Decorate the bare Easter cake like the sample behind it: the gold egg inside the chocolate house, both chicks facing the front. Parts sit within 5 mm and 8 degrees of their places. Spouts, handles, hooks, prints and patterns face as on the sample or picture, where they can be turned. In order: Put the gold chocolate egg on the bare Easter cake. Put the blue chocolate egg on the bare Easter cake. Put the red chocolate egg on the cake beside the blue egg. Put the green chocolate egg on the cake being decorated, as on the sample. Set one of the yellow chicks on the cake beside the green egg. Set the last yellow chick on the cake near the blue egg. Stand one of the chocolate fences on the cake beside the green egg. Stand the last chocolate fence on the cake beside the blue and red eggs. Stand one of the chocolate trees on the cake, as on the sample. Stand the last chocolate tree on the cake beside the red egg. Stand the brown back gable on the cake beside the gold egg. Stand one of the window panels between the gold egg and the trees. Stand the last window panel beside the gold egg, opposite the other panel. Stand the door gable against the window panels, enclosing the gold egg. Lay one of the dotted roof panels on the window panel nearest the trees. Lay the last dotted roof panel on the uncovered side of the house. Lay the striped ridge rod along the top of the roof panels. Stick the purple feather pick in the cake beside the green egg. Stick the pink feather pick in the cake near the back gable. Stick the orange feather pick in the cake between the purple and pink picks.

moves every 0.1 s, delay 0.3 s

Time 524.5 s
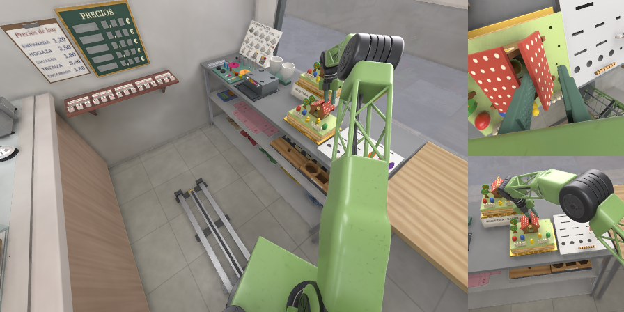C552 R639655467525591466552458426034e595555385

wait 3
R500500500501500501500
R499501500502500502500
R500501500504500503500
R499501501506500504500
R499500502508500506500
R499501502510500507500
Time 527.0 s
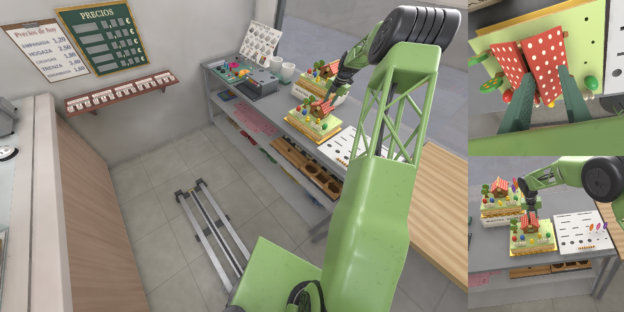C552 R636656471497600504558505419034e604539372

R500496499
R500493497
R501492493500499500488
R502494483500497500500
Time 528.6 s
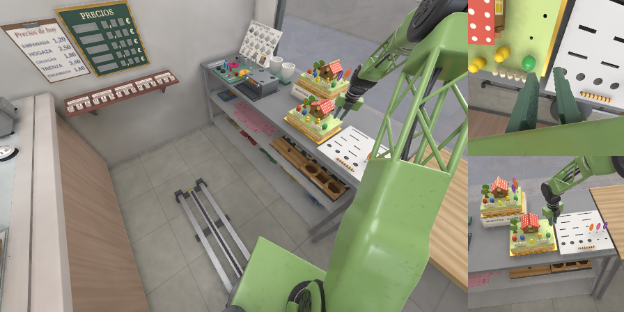C552 R640659437497600502592504461022e607520356

R504511468500481499500
R503511468500482500500
R504511468499482500500
R504511468499481499500
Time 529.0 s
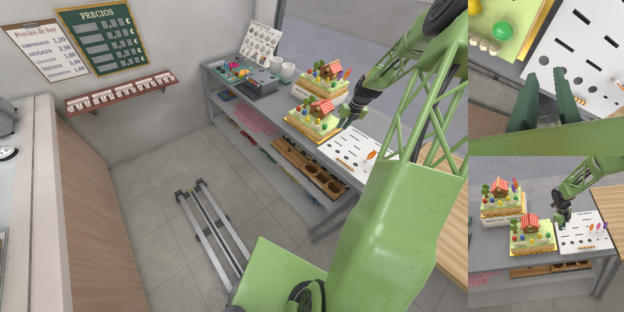C552 R641663422498600500599502489022e609516351

R503512468500481499500
R503513468500481499500
R504514469500481500500
R503515470500482500500
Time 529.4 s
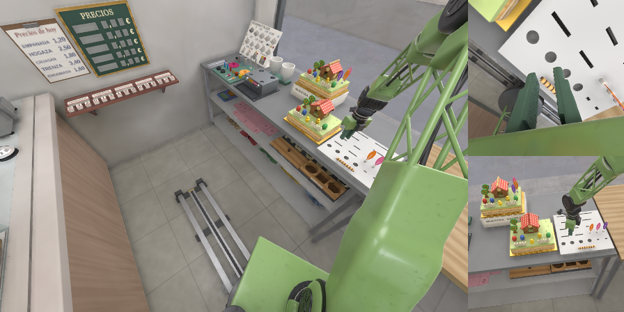C552 R643668409499600500598501517022e612513347

R503516470500483499500
R503519470500485499500
R503521472500488500500
R502519481500493500500
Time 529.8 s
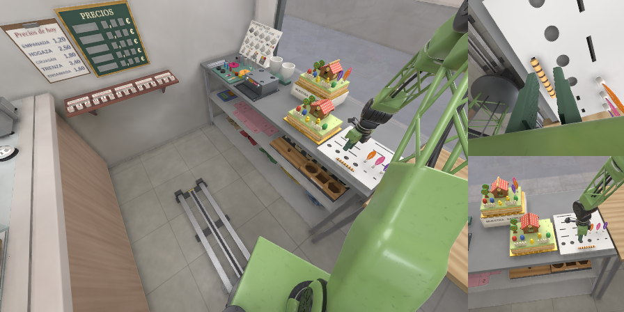C552 R644674397499600500591501541022e615512344

R501514490
R501508496499499500500
R501502499
hold
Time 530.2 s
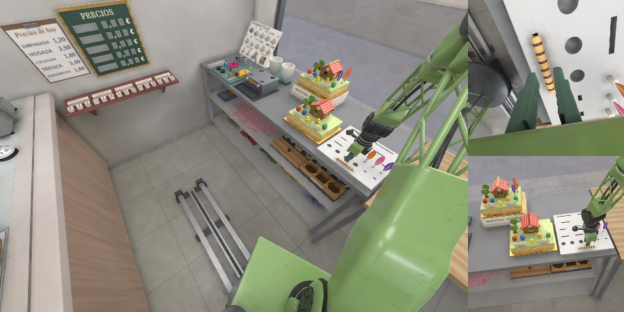C552 R645682386500600501583500556022e620514343

hold
R500504500
R500509500
R500514500
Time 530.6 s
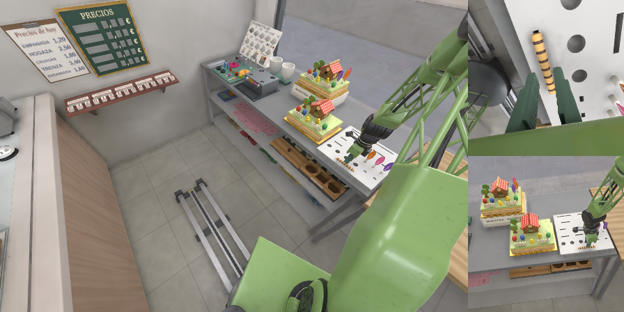C552 R646684385500600500582500557022e621515344

R500517500
R500514500
R500510500
hold
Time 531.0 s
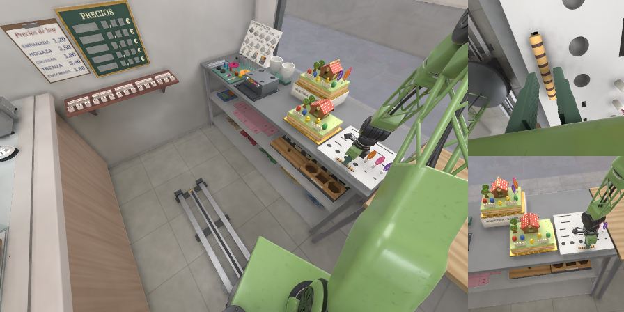C552 R646688385500600500582500557022e622518346

R500502500
R500500500500500500489
hold
hold
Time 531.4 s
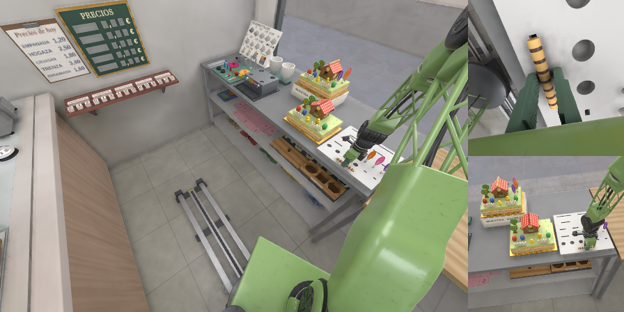C552 R646692384500600500582500557022e624521348

hold
R500499500
R500494500
R500487501
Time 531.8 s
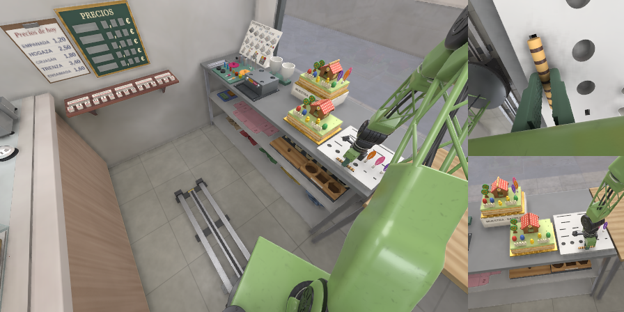C552 R646692385500600500582500557014e624521349

R499480507500502500500
R498476514500504500500
R497475521500508500500
R496476527500512500500
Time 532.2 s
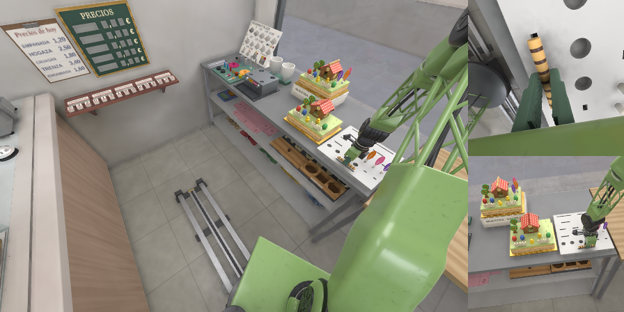C552 R646688385500600500582500557013e623519347

R496478530500516500500
R496480531500518500500
R496482531500518500500
R496484532500518500500
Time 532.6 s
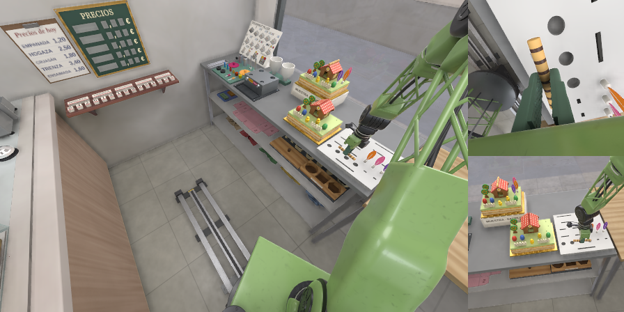C552 R644678395500600500589500545013e617514345

R496484532501518500500
R496485532501518500500
R495485532500518500500
R495485533500518500500
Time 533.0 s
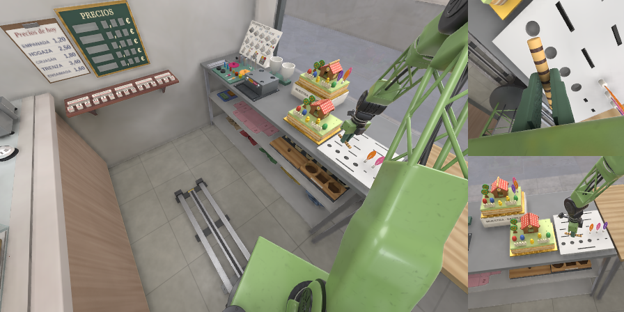C552 R643671407500600499598500522013e612513347

R496486533500518500500
R496487533500518500500
R495488533500519500500
R496488533501519500500
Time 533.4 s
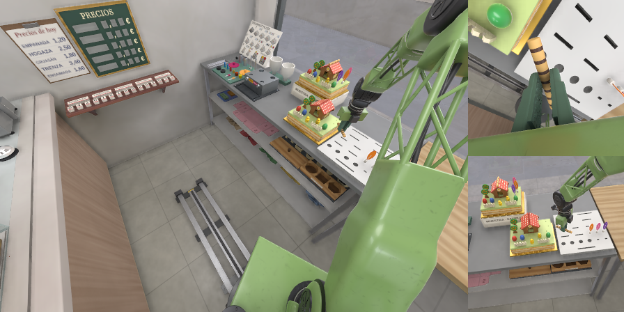C552 R640663423500600500600500491013e608515351

R496488534501518500500
R495488534500518500500
R495489534500518500500
R496490534500518500500
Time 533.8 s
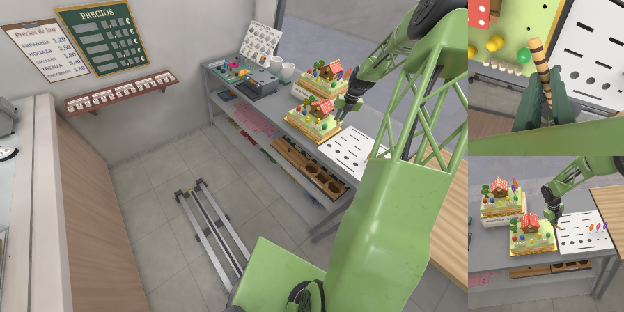C552 R639658437500600500593500464013e605518355

R496491534500518499500
R495492535501518499500
R495493535501517500500
R496494535500516500500
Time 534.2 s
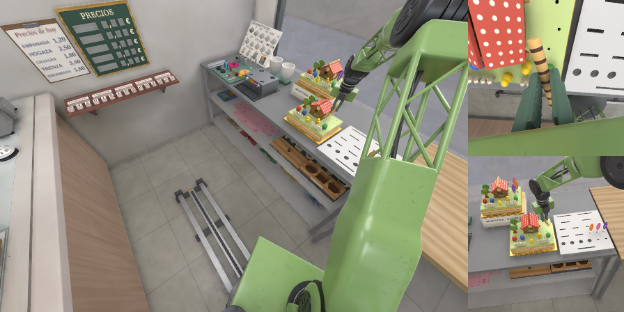C552 R637653452500600499580500440013e603524361

R496499534500512500500
R495502531501508500500
R497505521501504500500
R499508512
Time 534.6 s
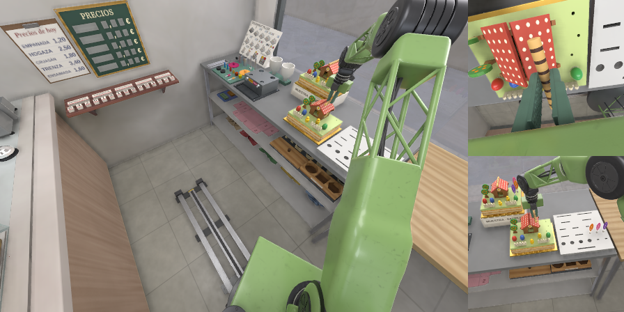C552 R634650467500600499563499422013e601533369

R500506505
hold
hold
hold
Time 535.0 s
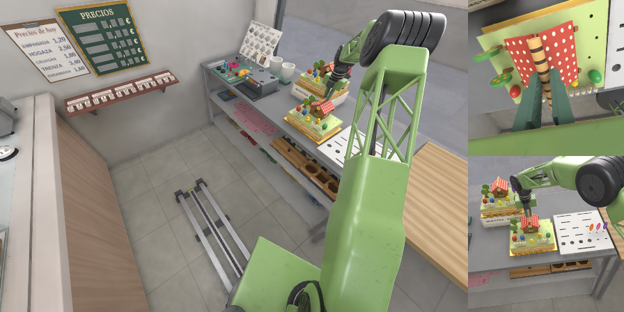C552 R633652475500600500558500419013e601541375

R499500500
R494499502 B500500497
R487500504500499500500 B500500493
R480500507500498500500 B500500488
R472500509500497500500 B500500485
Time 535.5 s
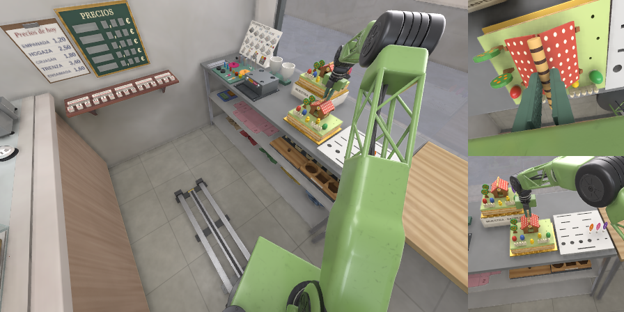C552 R633653475500600500559500419013e600541375

R468500510500496500500 B500500482
R466500509500496500500 B500500481
R466500509500496500500 B500500481
R469500508500497500500 B500500482
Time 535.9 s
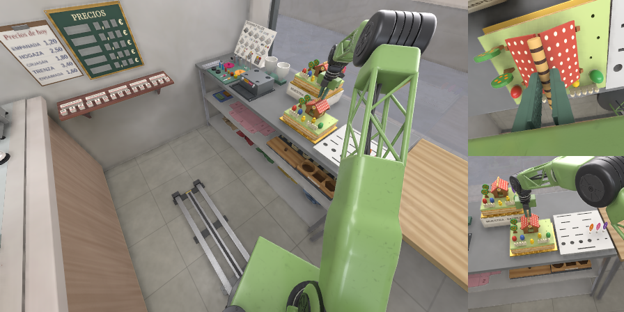C552 R625652478500600500561500421013e596541377

R474500507500497500500 B500500485
R481500504 B500500489
R488500502500499500500 B500500493
R495500501
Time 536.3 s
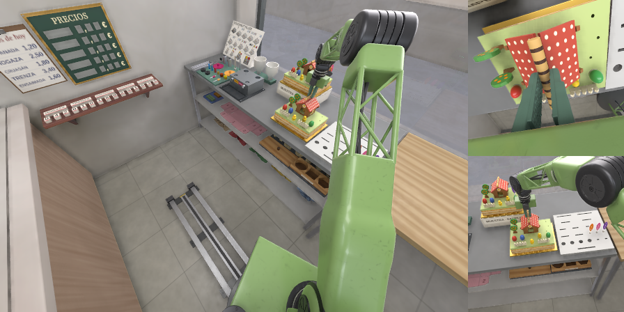C552 R611652482500600500565500424013e587541379

hold
hold
hold
hold
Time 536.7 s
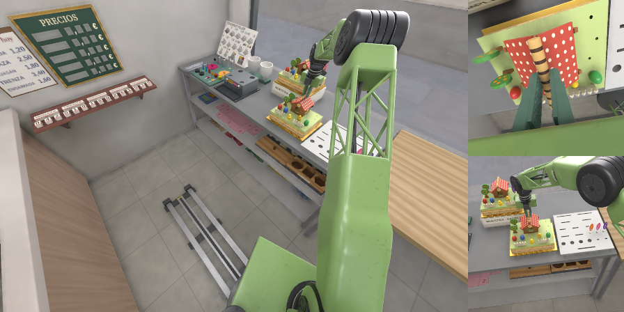C552 R605652483500600500567500425013e584541380

R500503500
R500507500
R500509500
R500507500
R499506500
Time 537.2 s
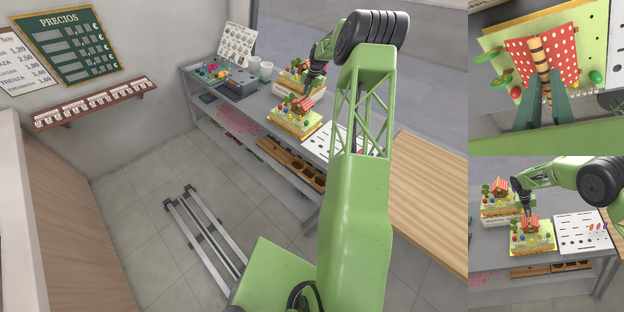C552 R605653483500600500567500425013e584542380

R499505500
hold
hold
hold
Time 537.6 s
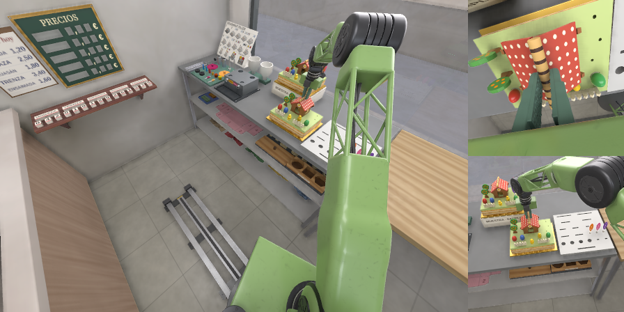C552 R605656483500600500567500425013e584543381

R501500500500500500508
hold
hold
hold
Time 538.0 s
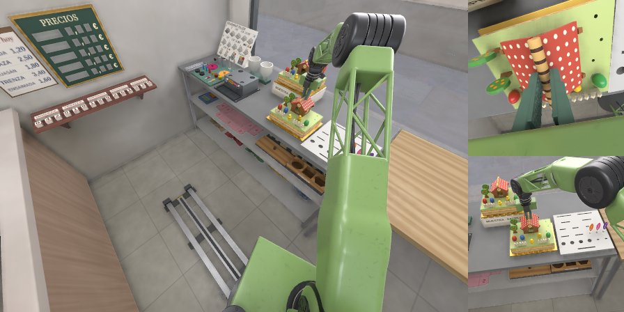C552 R605657483500600500567500425013e584543381

R500499500
R500494500
R500488500
R501483498
R504481494500499500503
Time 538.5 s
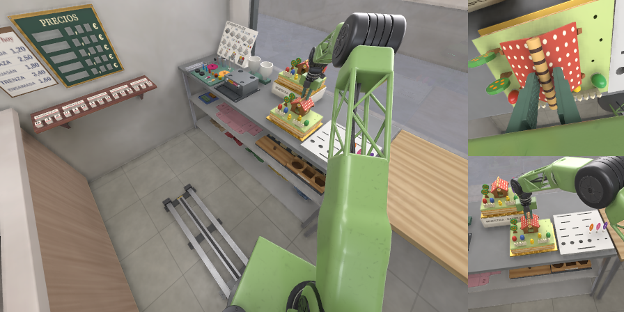C552 R605657483500600500567500425021e584543381

R510483485500497500503
R517486476501495499500
R522492468502490498500
R525495464503485497500
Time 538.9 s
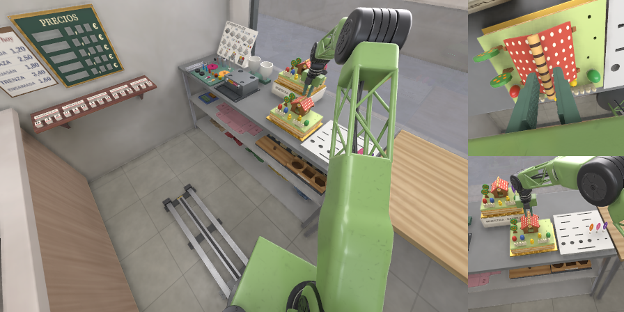C552 R606650482500600500567500426024e584539378

R526497464503483497500
R525499466503483497500
R524501467504483498500
R524502466504482498500
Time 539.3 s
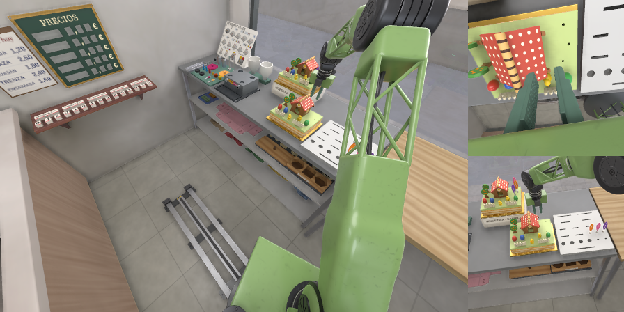C552 R615646469503600504577500436024e588527369

R524502466504482498500
R523503467504482498500
R523504467504483499500
R522504467504483499500
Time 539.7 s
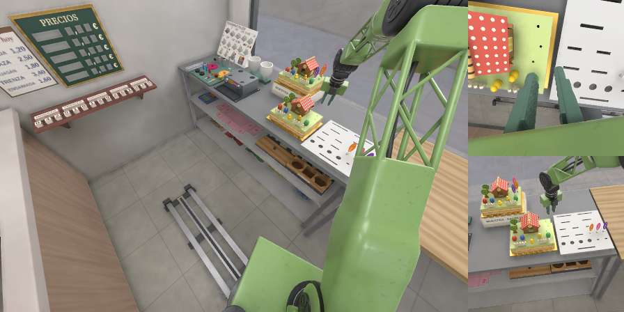C552 R625646454505599511591500459024e594517358

R523505467505482499500
R522505467505482500500
R522506468504482500500
R521506469504483500500
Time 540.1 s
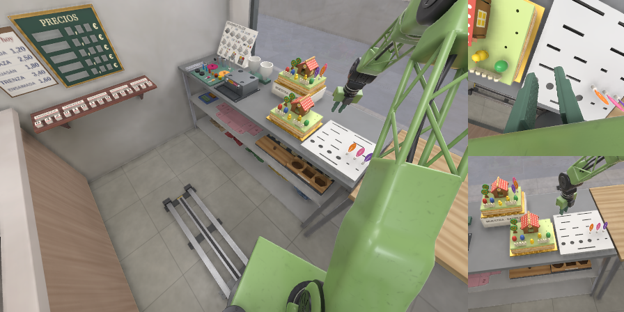C552 R635648440503598518599500484024e601509348

R520506469504483500500
R520506469504483501500
R519508470504483501500
R519508469504483501500
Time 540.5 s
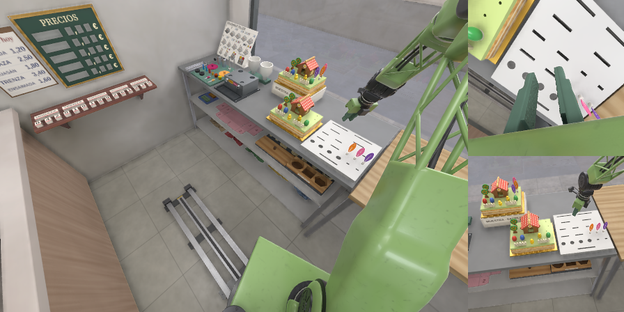C552 R645650426498597525599500510024e609505339

R519509467504483502500
R521509467504482502500
R521511466504482502500
R520512466504483503500
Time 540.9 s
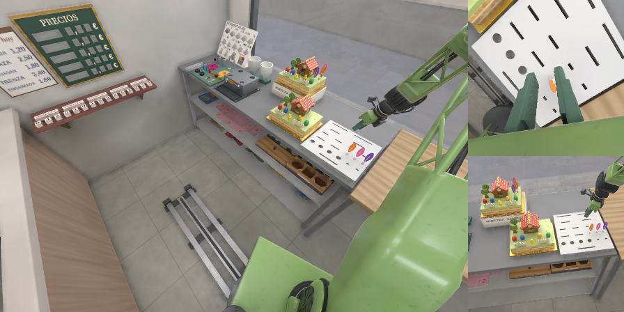C552 R653654413489595530594500535024e619504332

R521515466503486503500
R520517468502490502500
R515517476501494501500
R508515486500497500500
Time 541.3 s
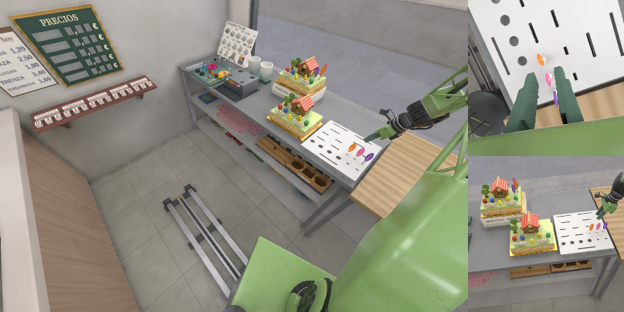C552 R662658398478592532582500557024e632506326

R504510494
hold
hold
hold
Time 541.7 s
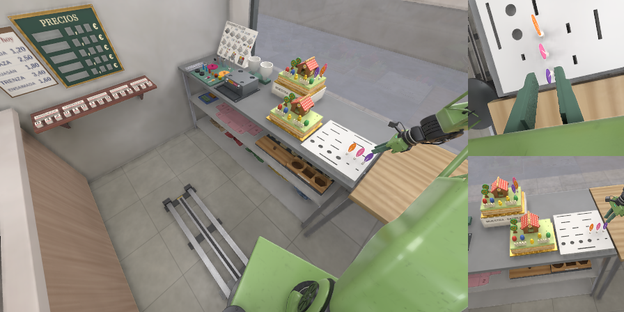C552 R668665388473591531575500566024e641511323

R500507500
R500516500
R500529501
R500538501
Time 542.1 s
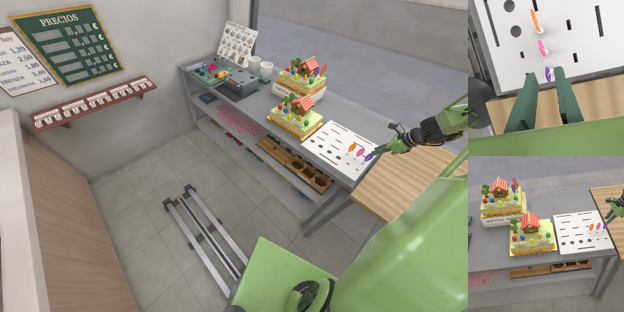C552 R669666387473591531575500566024e642511323

R500541500
R499538499
R500527499
R500517500
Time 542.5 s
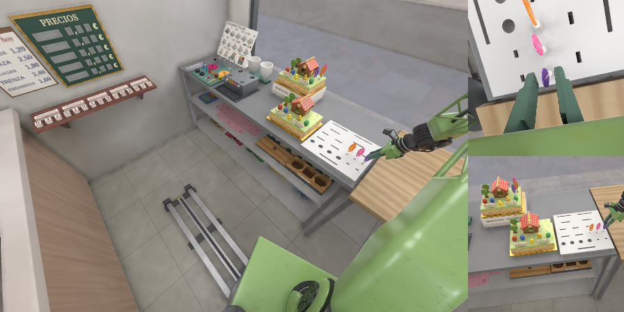C552 R669677387473591531575500566024e646518328

R500507500
hold
R500500500
R500500500500500500485
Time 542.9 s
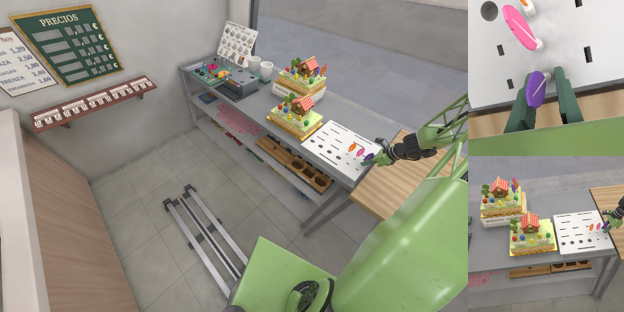C552 R669689387473591531575500566024e651527333

hold
hold
hold
R500497500
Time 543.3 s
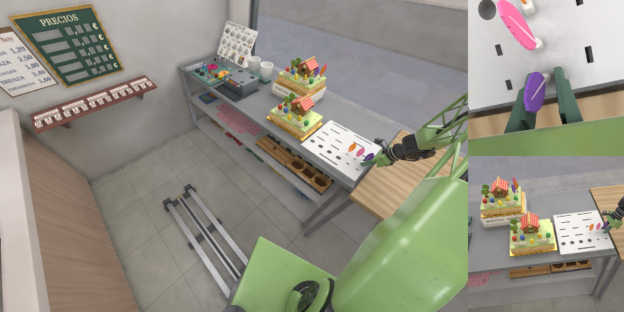C552 R669690387473591531575500566020e652527333

R500492500
R500484500500500500497
R500477500
R500468500
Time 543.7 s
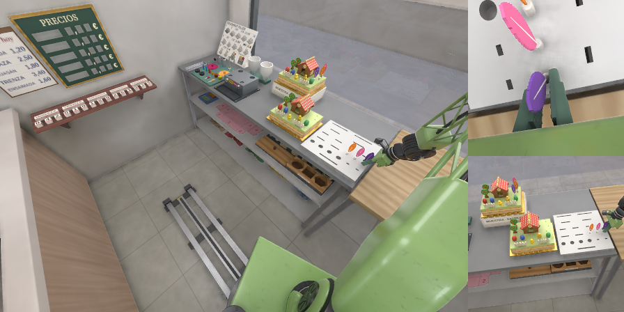C552 R669689387473591531575500566012e651527333

R500459500
R499458501
R498465502
R494474508
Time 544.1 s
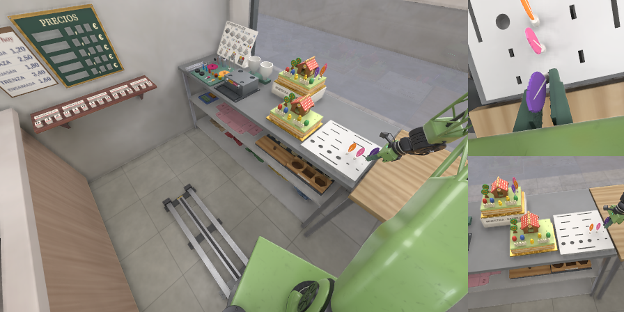C552 R669678387473591531575500566011e647520329

R487478517
R480482527
R474485534
R469488539
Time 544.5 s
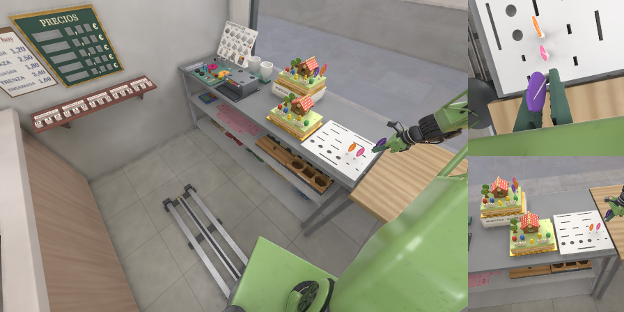C552 R667663390473591531575500566011e640510324

R467490542
R467494542
R467496542501499500500
R468498542
